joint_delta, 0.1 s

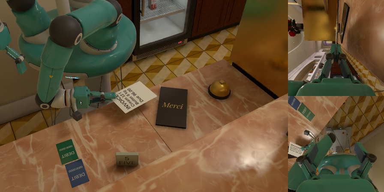R joints -35 45 62 -16 85 39, 504 44 258, 0 0 -100, 0 -100 0, 96. L joints -8 68 109 -61 107 96, 346 299 58, -36 93 -5, 3 -4 -100, 0. Torso joints 493. Camera 1018 578 785, -69 -16 -71, -25 97 2

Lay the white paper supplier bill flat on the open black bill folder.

R500500499500501500500 L595458471478497463500
